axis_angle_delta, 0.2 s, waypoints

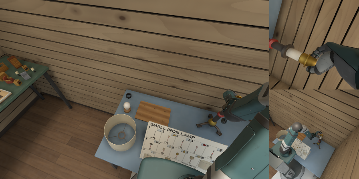R 588 -224 1099, 45 -78 -43, 87 50 0, 36, tips 15 21 125, 24 72 126, 7 72 125. Base. Camera 12 197 1692, 60 20 -78, 32 -95 0

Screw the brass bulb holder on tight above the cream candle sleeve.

position: -0.1 -0.1 0.0; gripper: 1.8; thumb: 0.1 2.1 -0.6; index: -0.2 -1.4 -0.4; middle: -0.1 -1.1 -0.3
base: 0.0 0.0 0.0
